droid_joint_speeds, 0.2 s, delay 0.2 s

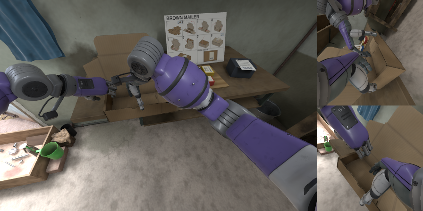R joints 85 16 -48 106 36 -100 39, 529 6 911, -9 -2 -100, 94 34 -9, 82, tips 15 -3 125, 21 94 126, 4 94 125, -12 91 122. L joints 126 57 -106 110 83 -27 -36, 571 132 912, 53 1 -85, -14 99 -8, 41, tips 15 -20 124, 21 -77 125, 3 -75 125, -12 -77 122. Torso joints 367. Base. Camera 182 -15 1245, 66 -13 -74, -19 -98 0

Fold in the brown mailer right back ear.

[-0.42, 0.59, 0.46, 0.32, 0.11, 0.65, -0.25, 0.51, 0.000, 0.042, -0.001, 0.000, -0.037, -0.001, 0.000, -0.021, 0.000, 0.000, -0.006, 0.000, 0.00, -0.09, 0.10, 0.10, -0.40, -0.29, 1.14, 0.02, -0.001, 0.047, 0.002, 0.000, -0.042, -0.004, 0.001, -0.047, 0.001, 0.000, -0.046, 0.001, 0.000, 0.000, 0.000, 0.00]
